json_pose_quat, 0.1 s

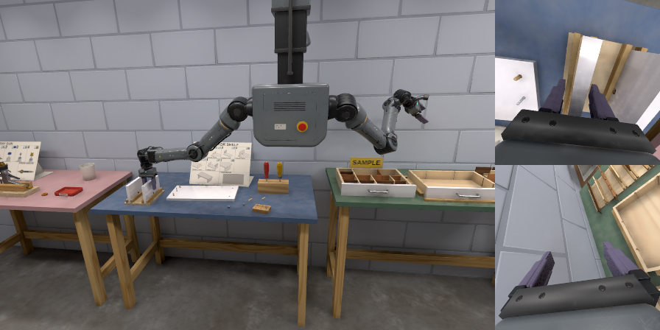R 493 -759 453, 37 -75 -55, -79 6 -61, 94. L 144 847 80, 0 0 -100, -2 100 0, 46. Base. Camera -1341 -42 748, 93 17 -32, 17 -98 -4
{"right": {"position": [0.493, -0.759, 0.453], "rotation": [0.069, 0.503, -0.723, 0.468], "gripper": 0.094}, "left": {"position": [0.144, 0.847, 0.080], "rotation": [0.002, 0.011, -1.000, 0.001], "gripper": 0.046}, "base": [0.000, 0.000, 0.000]}

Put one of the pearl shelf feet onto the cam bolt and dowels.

{"right": {"position": [0.494, -0.759, 0.453]}, "left": {"position": [0.144, 0.847, 0.058], "rotation": [0.001, 0.011, -1.000, -0.001]}}
